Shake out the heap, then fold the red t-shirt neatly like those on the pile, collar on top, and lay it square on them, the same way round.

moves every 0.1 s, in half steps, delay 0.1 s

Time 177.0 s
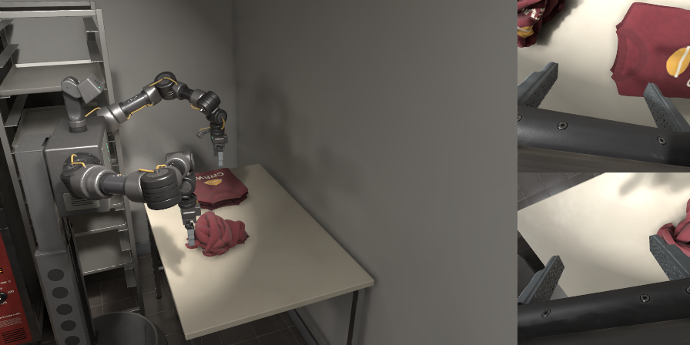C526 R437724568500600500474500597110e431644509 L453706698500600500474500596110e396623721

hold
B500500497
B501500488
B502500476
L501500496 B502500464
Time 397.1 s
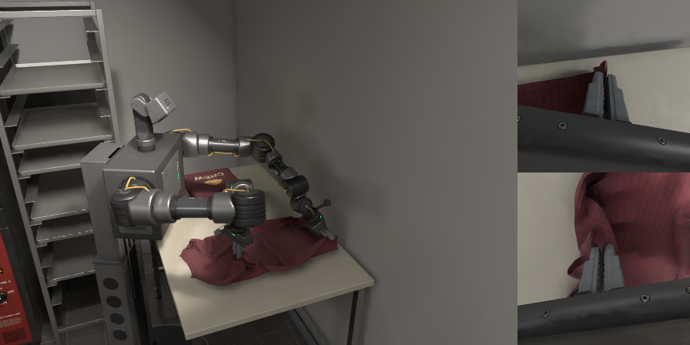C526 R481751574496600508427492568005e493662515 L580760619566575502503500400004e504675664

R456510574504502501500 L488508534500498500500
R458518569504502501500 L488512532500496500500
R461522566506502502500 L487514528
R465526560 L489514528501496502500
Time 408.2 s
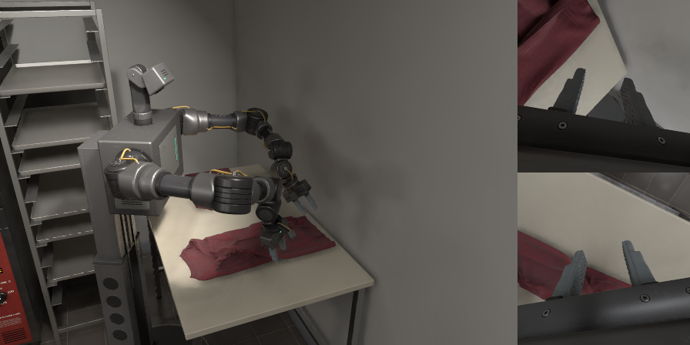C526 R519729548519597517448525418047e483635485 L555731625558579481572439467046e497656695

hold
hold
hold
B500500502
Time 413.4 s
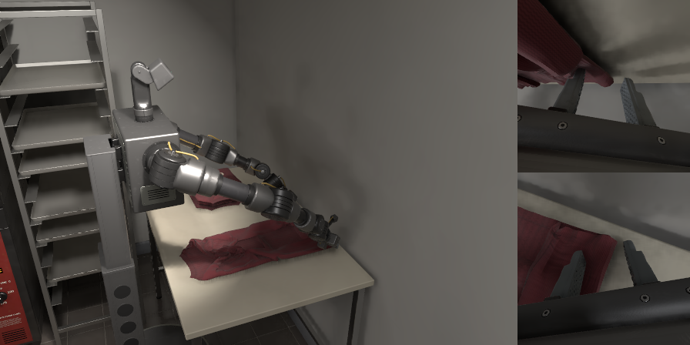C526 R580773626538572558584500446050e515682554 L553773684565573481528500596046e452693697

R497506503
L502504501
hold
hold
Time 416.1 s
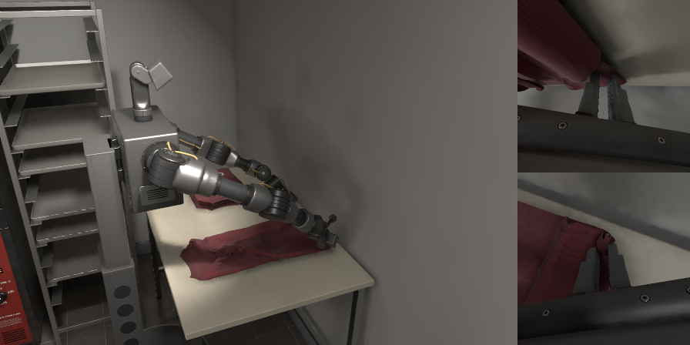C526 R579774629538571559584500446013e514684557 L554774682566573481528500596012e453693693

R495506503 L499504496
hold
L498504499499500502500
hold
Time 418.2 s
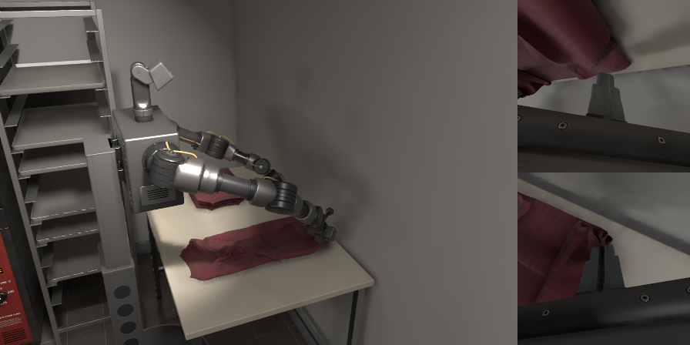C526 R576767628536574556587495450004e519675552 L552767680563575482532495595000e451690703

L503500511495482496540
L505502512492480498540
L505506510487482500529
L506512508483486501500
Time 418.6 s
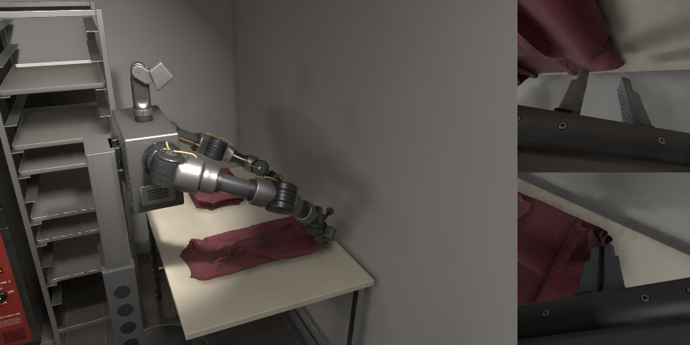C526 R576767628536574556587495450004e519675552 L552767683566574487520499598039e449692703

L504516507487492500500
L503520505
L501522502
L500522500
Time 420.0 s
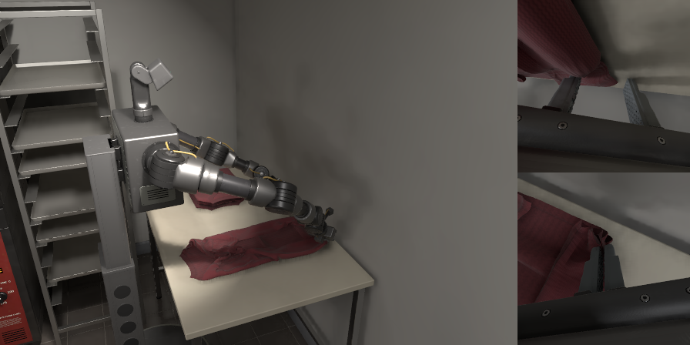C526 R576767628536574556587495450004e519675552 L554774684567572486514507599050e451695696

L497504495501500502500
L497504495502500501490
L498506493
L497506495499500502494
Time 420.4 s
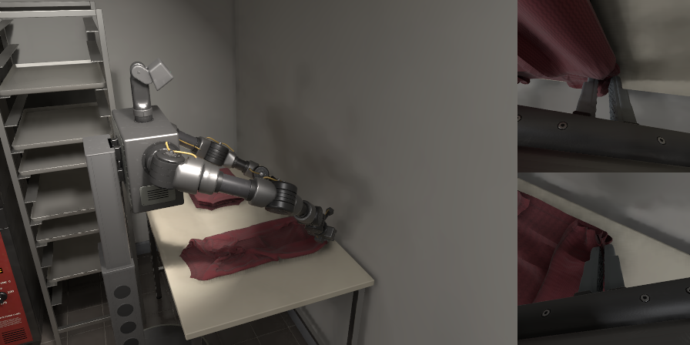C526 R576767628536574556587495450004e519675552 L553774681567573485514507599012e451696696

L498506493499500502494
L497508495
hold
hold
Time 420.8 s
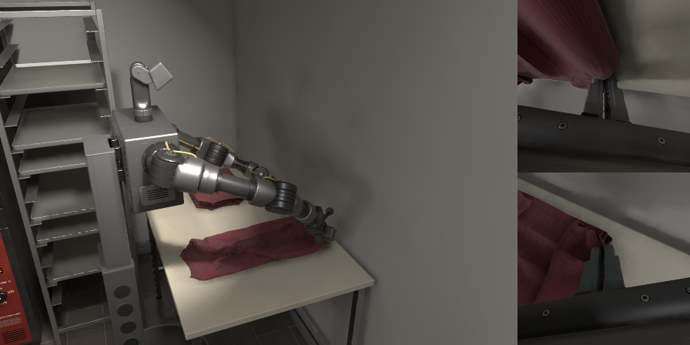C526 R576767628536574556587495450004e519675552 L553774681567572485514507599004e450696696

L499508498
hold
hold
hold
hold
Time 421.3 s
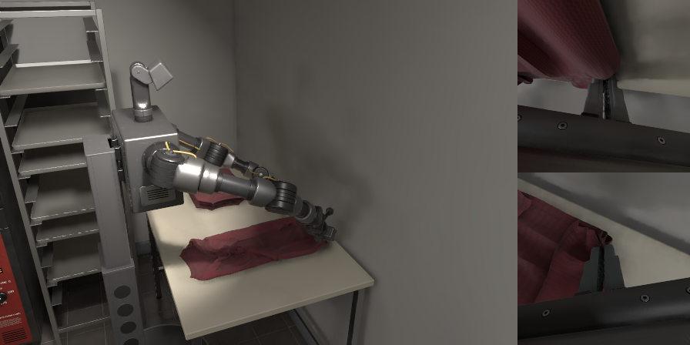C526 R576767628536574556587495450004e519675552 L553774680567572486513507599004e450696696

L496498499504504501500
L492488500508508502500
L489474501510510501500
L489464501512512502500
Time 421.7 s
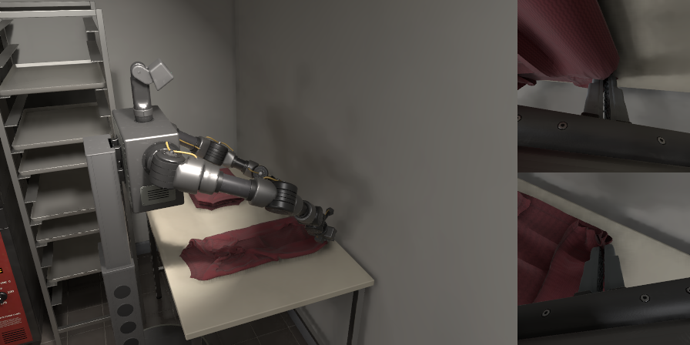C526 R576767628536574556587495450004e519675552 L552772680566573486517504598004e450696698

L491470501510510501500
L494482498506506500500
L496492499
hold
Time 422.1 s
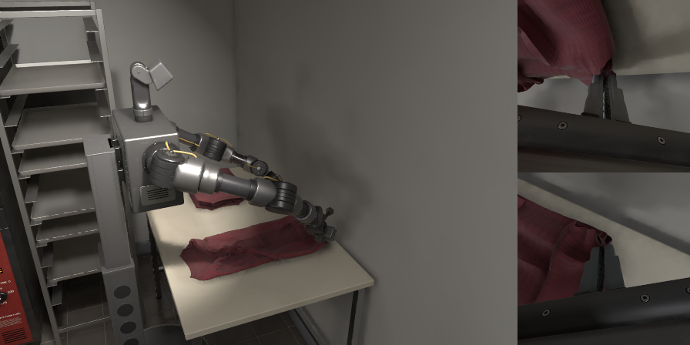C526 R576767628536574556587495450004e519675552 L551767680565574486523498597004e448693704

hold
hold
hold
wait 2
R495488496494496498500 L497488497506506502500
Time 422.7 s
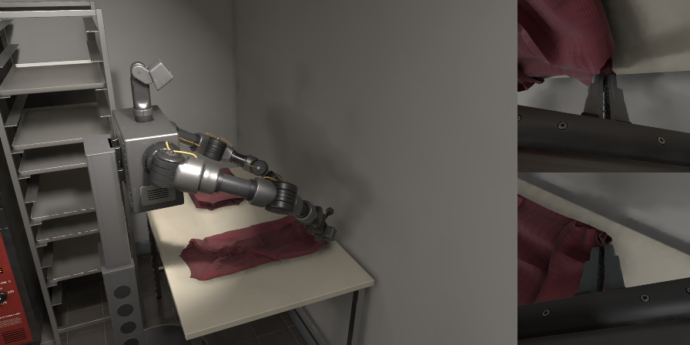C526 R576767628536574556587495450004e519675552 L551767680565574486523498597004e448693704

R487474494489490495500 L489474495511512505500
R476460489483486493500e515456479 L480460490517518507500e506462527
R467454484478482491500e515446477 L471454487522522509500e508456530
R463450483476480490500e514440481 L465450483524524510500e506454527
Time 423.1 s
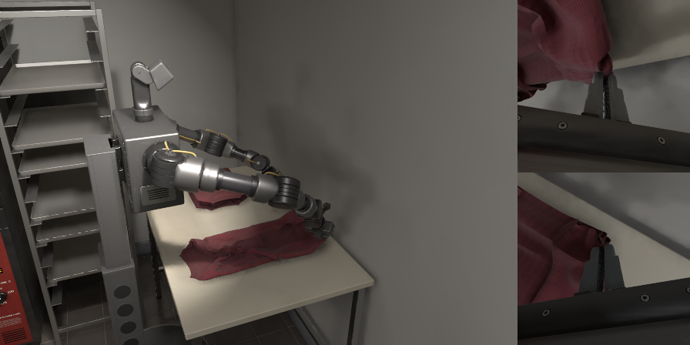C526 R572761626535578552590488458004e521669549 L548761679561578487533490594004e449689708

R460454481476482490500e510448480 L460456481524522511500
R456458480477482493500 L458460479522522511500
R451460477476478495500 L453462477521524513500
R443462474477476499500 L446462473516526515500
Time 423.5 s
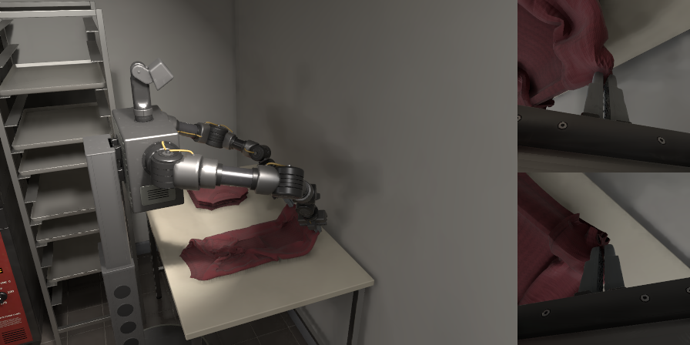C526 R563751622534584543593476474004e523657545 L539751674554584491549477584004e450680713

R434464469480476504500 L438462469511524518500
R430466468481476507500 L432464469511524518500
R427468465481478507500 L431468466509522517500e509466505
R425474465483480507500e500470481 L429472466507522517500e510468503
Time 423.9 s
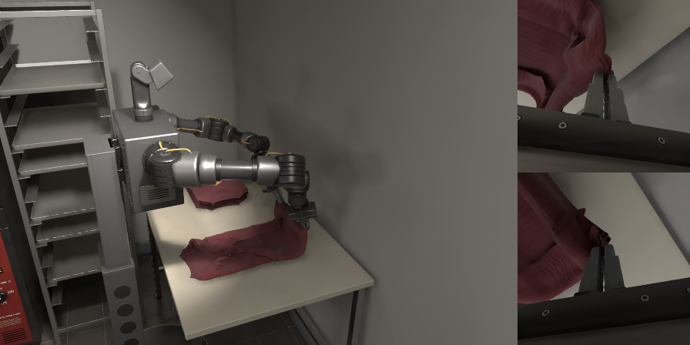C526 R549744616525590535597475495004e524646542 L526743668542590491566476571004e451673715

R427476465483480507500e500480481 L427476465507522517500e511470499
R425480465483478507500 L425482465509520517500e513462498
R423484466483478507500 L425484465509520517500e519448493
R421492463483478507500 L423490464507520517500e519442491
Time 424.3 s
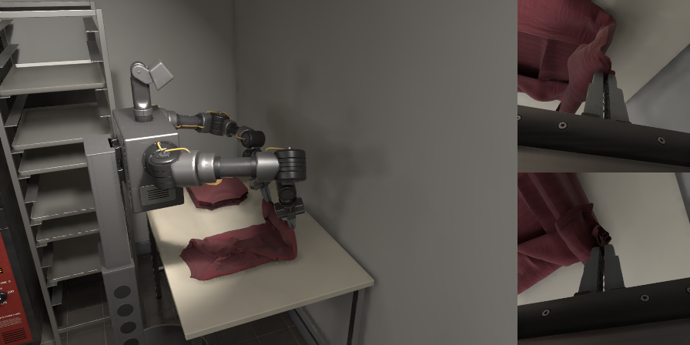C526 R533739608516595527597480513004e524639538 L510739661530595492579480558004e453666715

R421496463483480507500 L423496464505520516500e518446489
R423500466485484508500 L423502466504518516500e517450486
R421504465487484509500 L421504463502516515500e516464482
R421508465489484509500 L421506463502516513500e514480481
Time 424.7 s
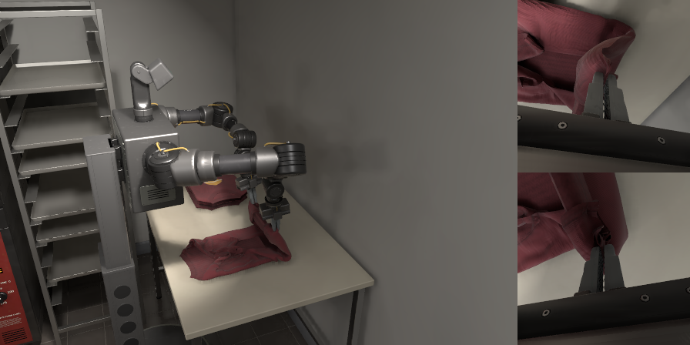C526 R516738601508598518595487528004e523635539 L494738654519598492588486546004e457654713

R421508465489484507500 L423508464502516513500e516480476
R421508465488486507500 L425510465502514513500e517486472
R423510466487486509500 L425510465500514513500e515500473
R421512465489486509500 L423512466500516513500e516502469
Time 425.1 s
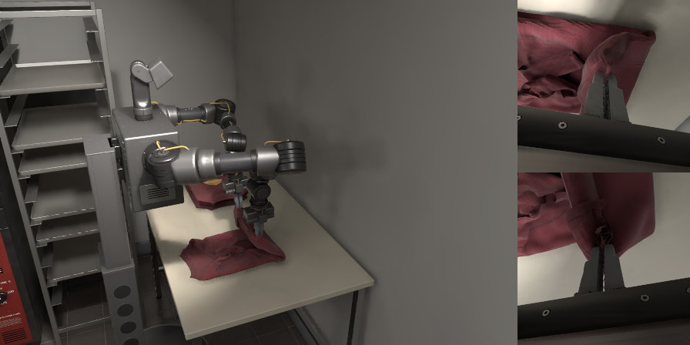C526 R499740594501599510592495539004e524635542 L477740646510599492593494536004e460650708

R423512466489486509500 L425512466502516513500e522486463
R423514466489484509500 L425514465502514513500e522494455
R425518465489486507500 L426518467501514511500e516514461
R428526468492488506500 L428526468499512510500e512530466
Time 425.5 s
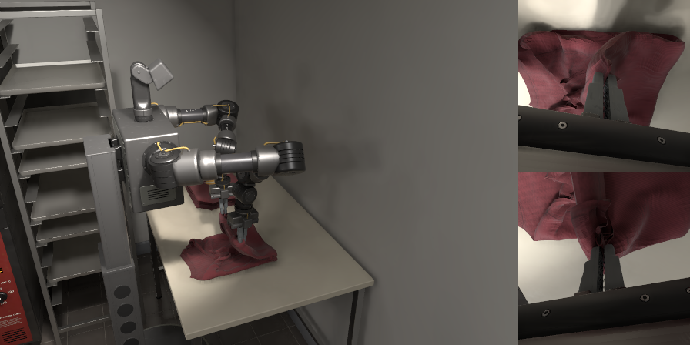C526 R482743587494600502587504549004e524638549 L461743639500600493597502525004e464649701

R432536471494490506500e498564527 L430536470499510510500
R435544472496490505500e495586515 L436544470500510508500
R439548473496490505500e492584519 L442548472500510506500
R441554474496490505500 L442554472500508508500
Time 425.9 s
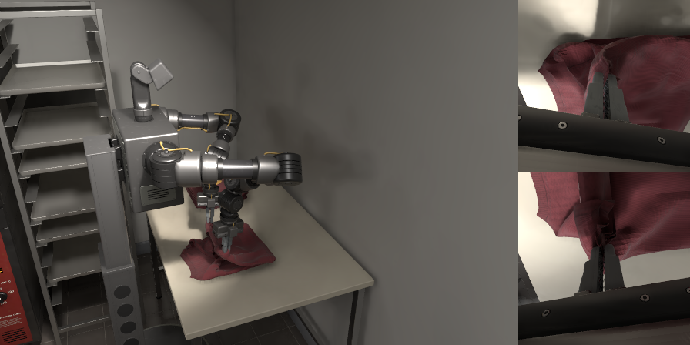C526 R467751581490599498583510556004e523651556 L446751633493600493598508517004e467658693

R449552476497492503500e484582512 L447552475498508508500
R461542484497494503500e484572499 L461542484499506504500
R476526490e487550494 L476526490499504502500
R489512495e493524496 L489512496
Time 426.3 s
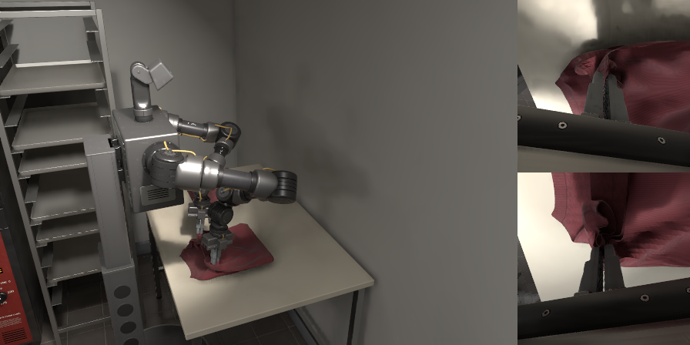C526 R458761576487599495579513560004e520668558 L436761629489599493599512512004e466670687

Re499508496
hold
L500500500
hold
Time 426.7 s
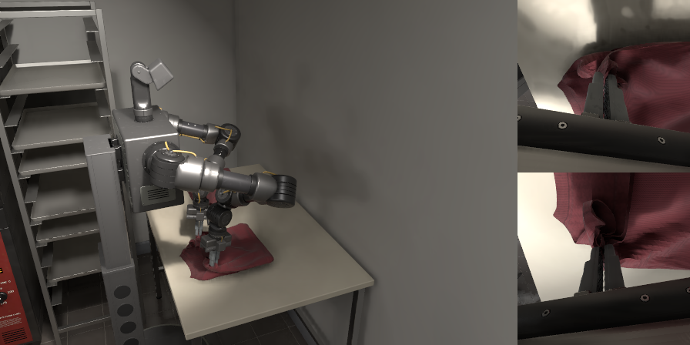C526 R457762576487599495579513560004e519672557 L436762628489599492599512512004e465672686

hold
hold
R492512498 L494510498
R487524494 L488520498
R485528493501500496500 L484522497503500497500
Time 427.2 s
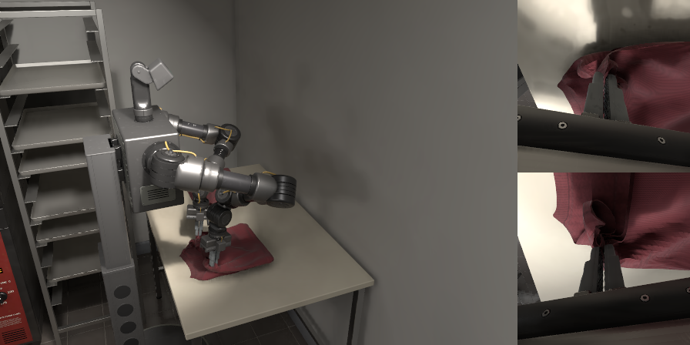C526 R456763576487599495579513560004e519673557 L435763628489599492599512512004e465673686

R489528495502500492500 L487522496504500495500
R491524495 L490518497503500497500
R494518498501500498515 L494512498502500499516
R498508499 L496506499
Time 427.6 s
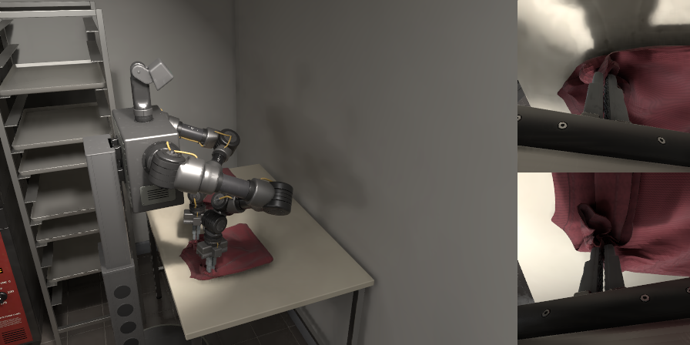C526 R454769575490599496580510560004e516680558 L433767627491599494599510512004e464678683

R498500499500500500530 L498500499500500500531
R494492498 L496492499
R492486498500500500529 L494486498500500500524
R491478495 L490480497
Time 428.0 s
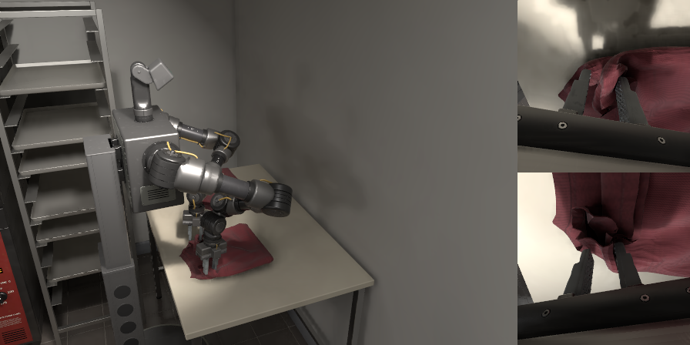C526 R453769574490599496580510560035e516681559 L432768627491599495599509512035e465678681

R489470495500498500522 L487476494500500500521
R487470496 L486474491
R487474496500500500516 L488478492500500500516
R486480498 L489484495
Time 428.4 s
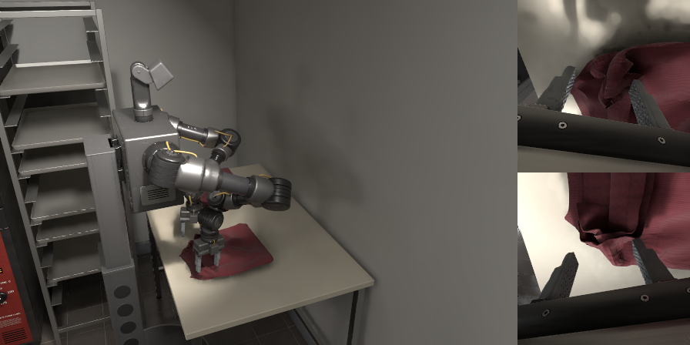C526 R451764574490599496579510560070e515678564 L430763626491599495599509512070e466675678

R490484499 L491488495
R494492498 L495494496
hold
hold
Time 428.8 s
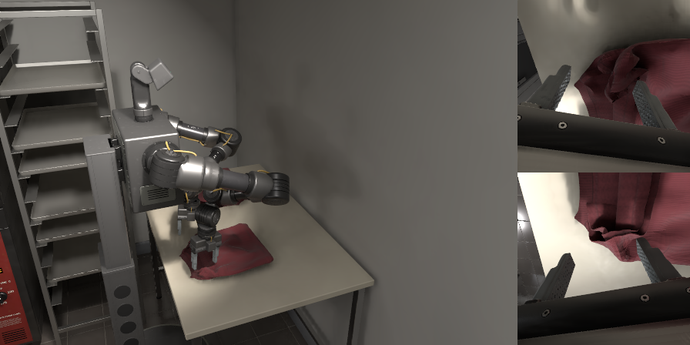C526 R449760573490599497579510560080e515676570 L428760625491599495599509512080e467674676

hold
R502502501501504498503 L502502499501498498503
R504504501502506494508 L504504499504494495508
R506508502502510492500 L506510500507492492500
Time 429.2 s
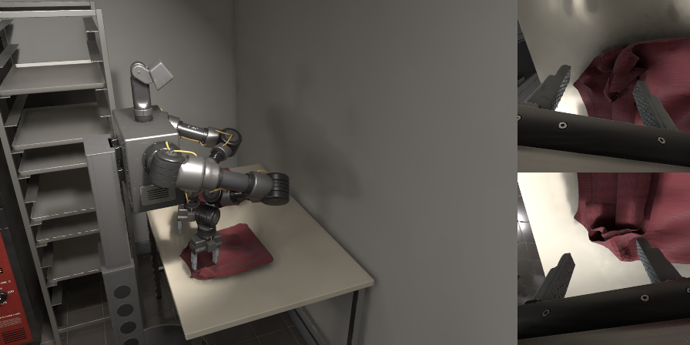C526 R449761573491600497580509559080e514676570 L428760625492600495599508513088e467674675

R508514502503512490510 L507518498507490490503
R508520500504514489500 L507524498505490489500
R506524500504512489500 L504526499505492491500
R501530502505510489500 L503532503505494491500
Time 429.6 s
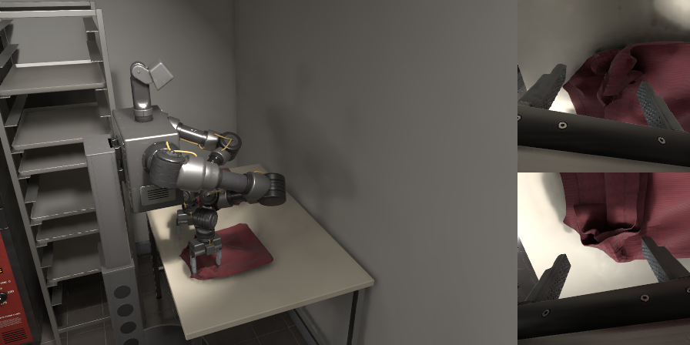C526 R450764573498600500586501551092e512679575 L429765624500600499598500520091e467676669

R499536502505508491500 L500536500503496490500
R498538499504506493500e480534504 L500536500502496492500
R501538498504504493500e484532499 L498534499502498494500
R501530498502502494500e487526494 L499526498500498494500
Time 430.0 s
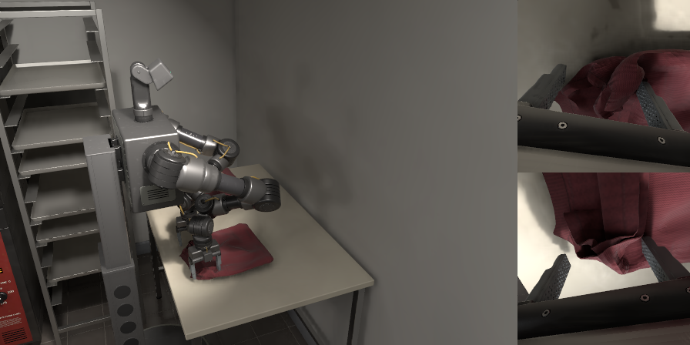C526 R450772573505600503588494546092e507686577 L430772625506600502597494524091e465682665

R498518499501502498500e492514493 L500516500
R498508499e495506496 L498508499
R498504499500500500497e499504498
Re499502496
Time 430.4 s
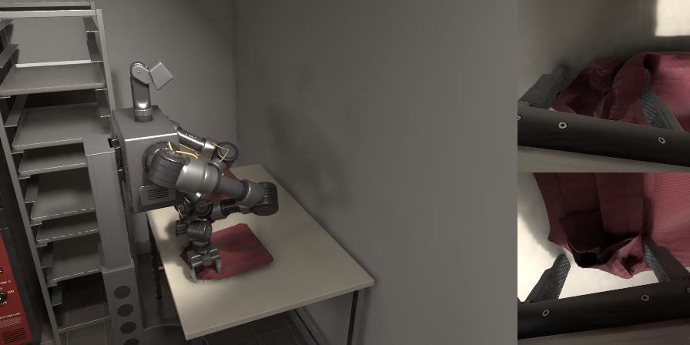C526 R450775573507600504589492545092e505690577 L430775624509600502597491524092e464685664

hold
hold
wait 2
R500502500499500502489 L502502501499500502487
R504502501499500502478 L506504502499500504476
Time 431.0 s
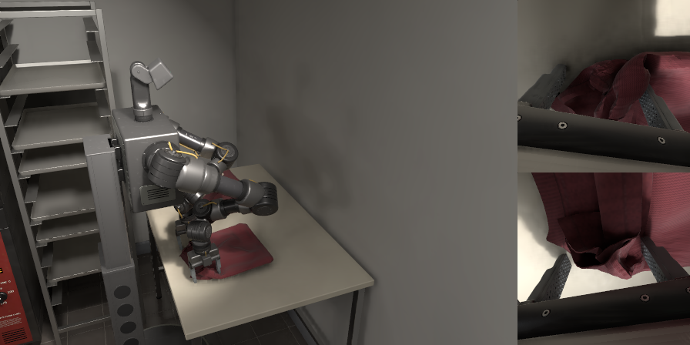C526 R451775573508600504589491545089e505690577 L430775624509600502597491524092e464685664

R505502504 L506504502
R505502504497500503472 L506504502501500504490
R503502503 L503506503501500502490
R504504501499500502490 L504506501499500502490
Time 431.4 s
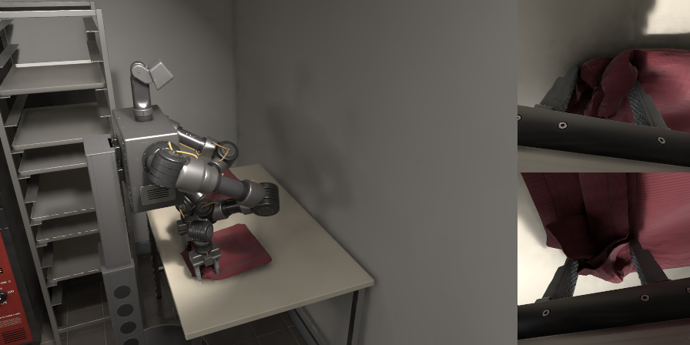C526 R452775574508600504589491545057e507689575 L431775625509600502597491524064e464685665

R506504502499500502490 L504506501499500504490
R506504502498500501490 L506506502499500504490
R505506504498500501490 L505506504499500504490
R504506501497500503490 L505508504499500504490
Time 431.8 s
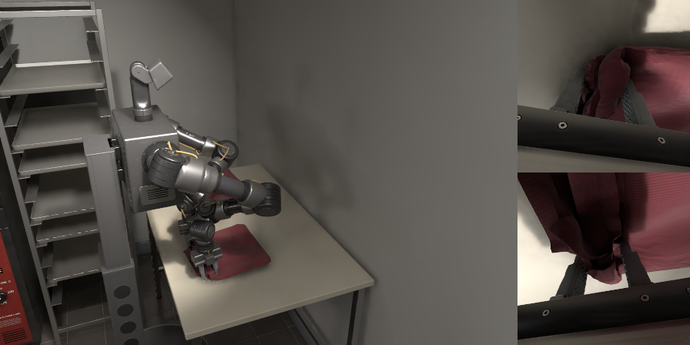C526 R454775575508600505589491545038e508688573 L433775625509600502597491524045e464684666

R506506502499500502490 L506508502499500504490
R506508502499500502490 L506508502499500502490
R506508502498500501490 L505510504499500502490
R506508502498500501490 L507510504501500504490
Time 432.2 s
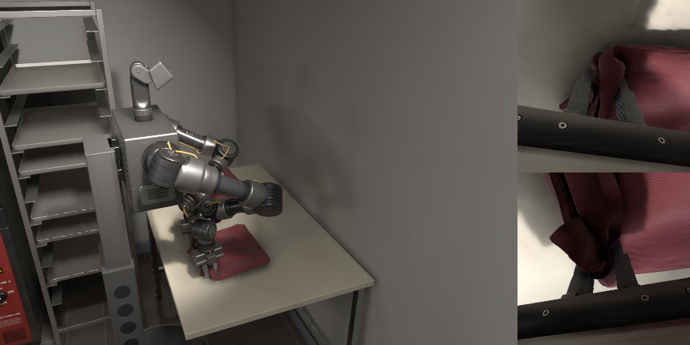C526 R455775576508600505589491545022e509687570 L434774625509600502597491524029e464683668

R507508504499500502490 L509510505501500504490
R510510503499500502492 L509510505499500502490
R508510502498500501493 L507512504499500502491
R506510502498500501494 L505512504499500502492
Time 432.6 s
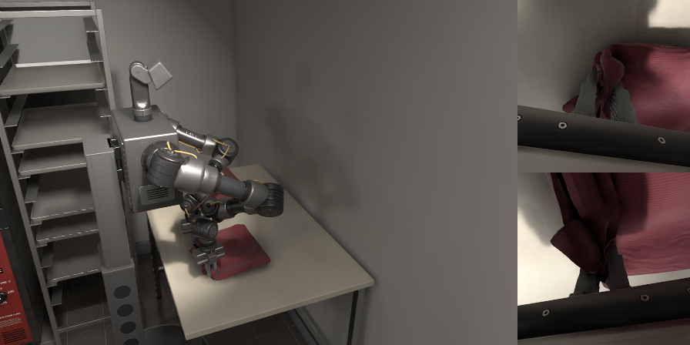C526 R456775576507600505589491545011e511686568 L435774626508600502597491524017e464683669

R504510501498500499494 L505512506500500500492
R504510499498500499495 L505512506502500501493
R504510499498500499495 L503512505501500502493
R506510500499500502495 L503512505501500502493
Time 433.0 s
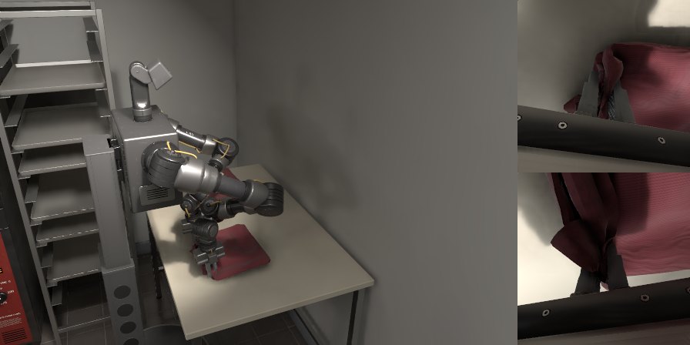C526 R456775576507600504589492546010e510686569 L435774625508600502597491524013e464683670

L503512505500500500494
Le500502500
R504510501
L505512506501500502500
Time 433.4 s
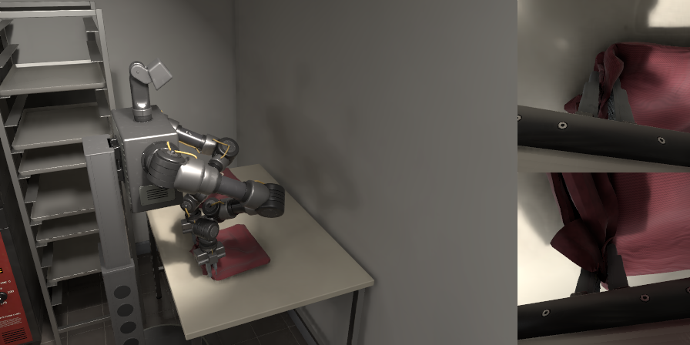C526 R456775576506600505589492546010e511686567 L435774625509600501597491524012e465682669

hold
L503512505
hold
R504508501 L503510505
R508498502 L506502506
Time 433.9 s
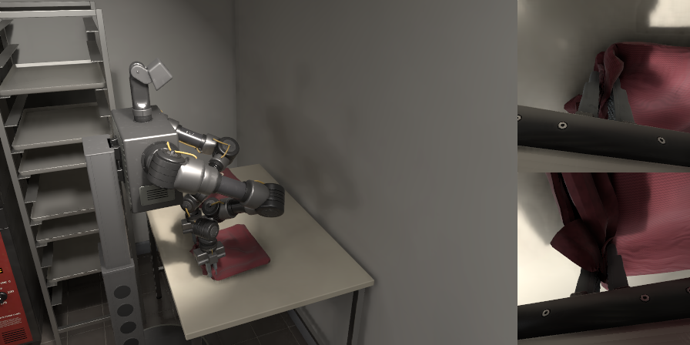C526 R456775576507600504589492546010e511686567 L436774625508600501597492524012e465682669

R510486501498500501500 L508490509501500502500
R511472504 L512474510501500504500
R513460506497500503500 L514460510499500504500
R514454509 L514456510
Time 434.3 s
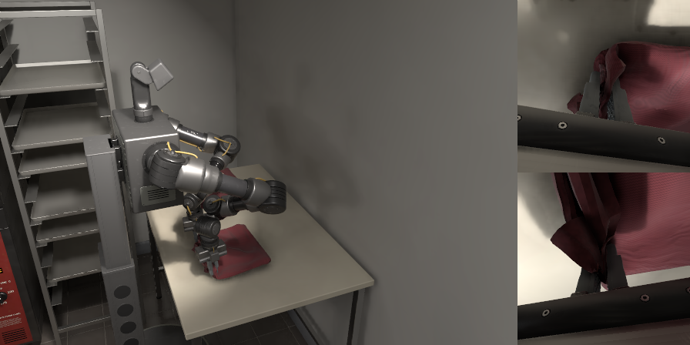C526 R457771576506600504589493545009e512682569 L437771626507600502597493524011e466679670

R517452507 L516454509499500502500
R519456508 L519456508
R520458508 L520458508
R517468505 L517468507
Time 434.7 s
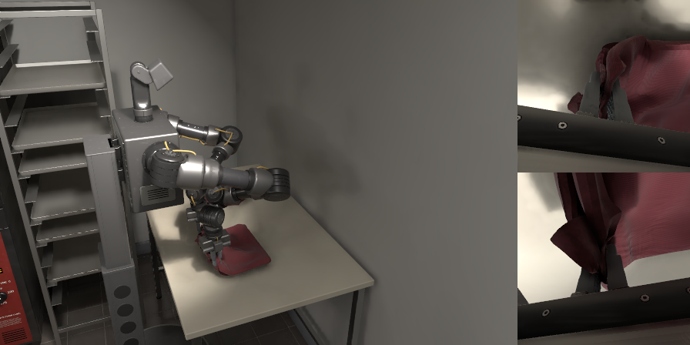C526 R461761578505600503589495546009e516671572 L441761628505600501597495524011e469670674

R511482504 L509480505
R503492503 L503492503
hold
hold
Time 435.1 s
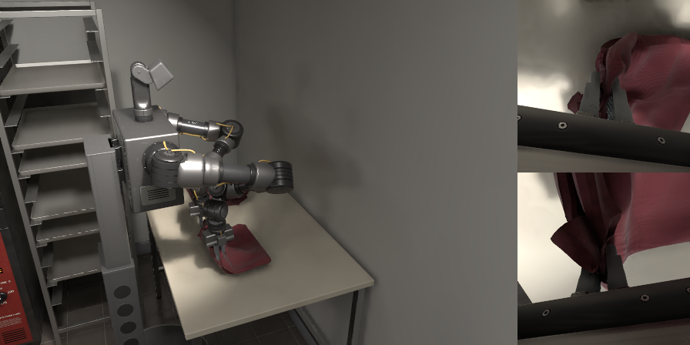C526 R464757579505600503589495546009e517665571 L443756629505600501597495524011e470665676

hold
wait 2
R501502498
hold
R500502500
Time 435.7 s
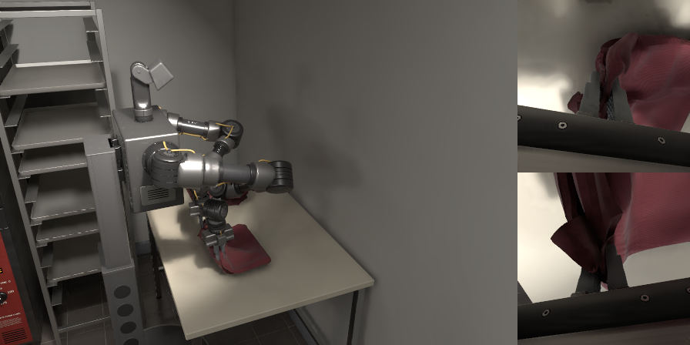C526 R463756579505600503589495546009e517665571 L443756630505600501597495524011e470665676

hold
hold
hold
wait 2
R511482505499500502500 L510484507e505464497
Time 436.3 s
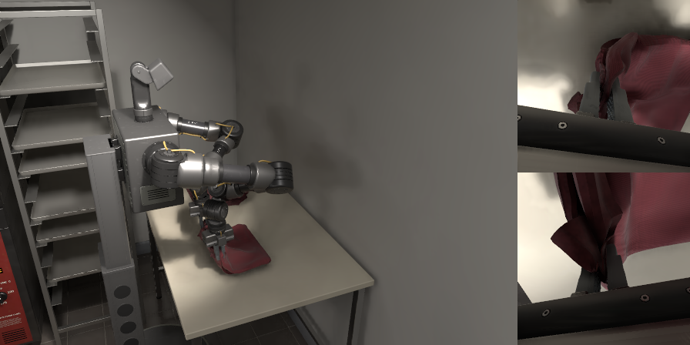C526 R464757579505600503589495546009e517666571 L443756630505600501597495524011e470665676

R523462513499502504500 L525464514502500501500e511428504
R533444521498502506500 L538444520504502501500e509418519
R540434525496502505500 L545434524503502503500e501420538
R546428529495504509500 L551428530505504504500
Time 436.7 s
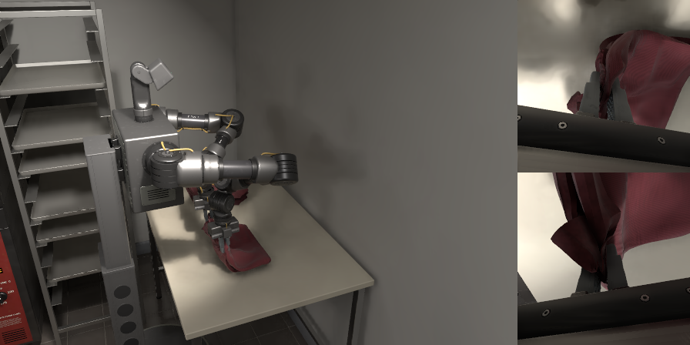C526 R469748582502600501589498545009e520656566 L449748633504600503597495523011e471653677

R545428530496506513500e510404440 L553426533507504504500
R542430527495506517500 L551430532509504505500
R542430527494506519500 L553432531510506507500e487422523
R541434529494508521500 L557434534510508507500e483408507
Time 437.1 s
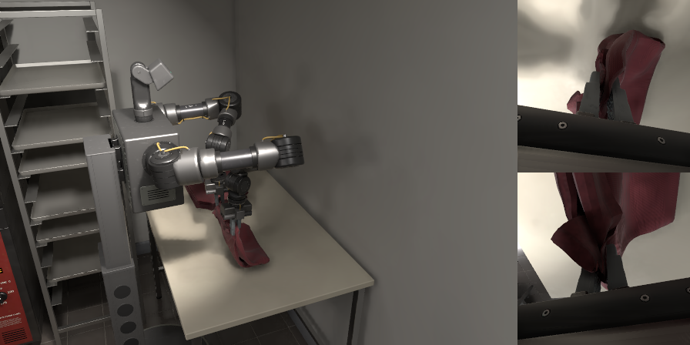C526 R478734588494600498591506542009e523635555 L459734639501600507598497521011e469636685

R537438528492512520500 L558436537511510505500e482412497
R535438529494516521500 L561438540513514506500e483428495
R530442532494518521500 L563444540513518506500
R524452530496522520500 L566452539511522505500
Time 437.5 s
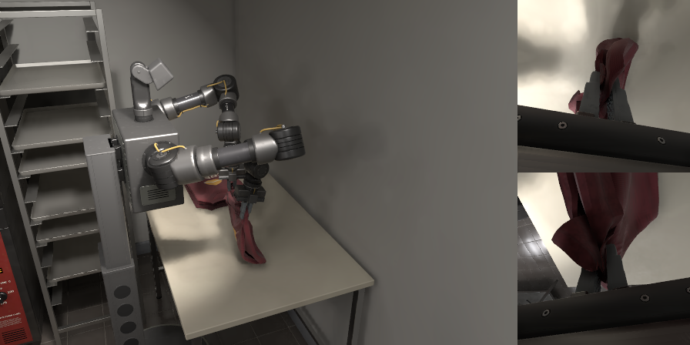C526 R486720594478598495592522533009e522624547 L472720646497599515599501513011e466618686

R515462527497526518500 L564460538510526503500
R509468526497528518500 L562468536510528503500
R504472526497530516500 L563472534510530503500
R501476530499532516500 L564474530510532501500
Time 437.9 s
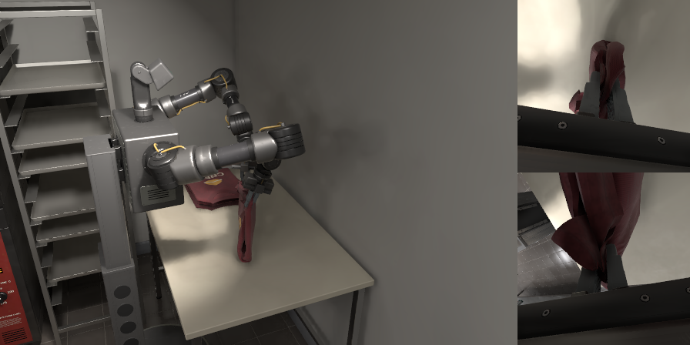C526 R490711600464593498592535516009e521622544 L486711654497597522600504495011e463611685

R498478529502532515500 L559476524510532501500
R497478530502532513500 L558478522508534500500e498480472
R495480530502534513500 L556480521509534499500
R494480532502534513500 L554480521509532499500
